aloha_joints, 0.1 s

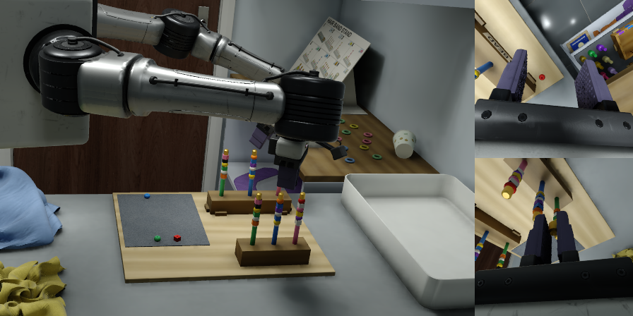R joints 93 35 -109 103 88 -73 -72, 510 -152 226, 0 0 -100, -64 -77 0, 11. L joints 81 16 -103 51 85 -95 -19, 635 212 167, -23 32 -92, 82 57 0, 59. Torso joints 410. Base. Camera -179 -1295 831, 41 82 -39, 91 -40 11
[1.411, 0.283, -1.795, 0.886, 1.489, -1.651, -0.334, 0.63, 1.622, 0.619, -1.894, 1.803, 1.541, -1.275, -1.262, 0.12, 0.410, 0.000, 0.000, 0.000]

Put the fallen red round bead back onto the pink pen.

[1.336, 0.291, -1.749, 0.894, 1.430, -1.416, -0.560, 0.30, 1.622, 0.619, -1.894, 1.803, 1.541, -1.275, -1.262, 0.08, 0.410, 0.000, 0.000, 0.000]
